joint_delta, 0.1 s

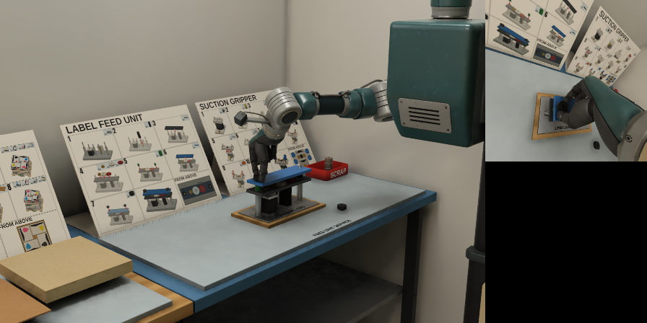R joints 61 24 -79 102 26 -99 96, 545 -9 133, 1 1 -100, 90 -43 0, 10, tips 15 29 124, 15 62 125, 7 45 62, -10 43 55, -22 42 51. Torso joints 768. Base. Camera -529 1175 597, 67 -70 -26, -72 -69 0

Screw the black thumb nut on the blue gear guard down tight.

R486452523453491408590490t501504499i501496499m500500500r500499500l501499500 B500500500
